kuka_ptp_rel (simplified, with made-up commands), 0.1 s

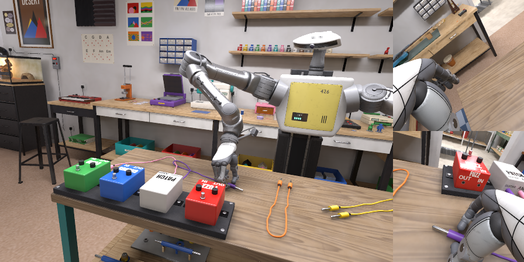R joints 91 76 -108 117 -137 45 -65, 589 -279 7, 12 29 -95, 93 -37 0, 12, tips 16 31 122, 18 71 124, 7 47 80, -11 43 71. L joints 45 77 -8 127 76 -99 51, 559 377 287, 0 0 -100, -100 0 0, 104, tips 9 10 133, 25 -112 135, 6 -113 135, -11 -113 131. Torso joints 663. Base. Camera 1285 -189 382, -92 -30 -26, -32 95 5

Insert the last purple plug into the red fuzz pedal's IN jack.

R: GRIP(6.1)
R: SET_thumb({thumb_x 1.0, thumb_y 3.0, thumb_z 0.0})
R: SET_index({index_x 0.0, index_y -3.0, index_z 0.0})
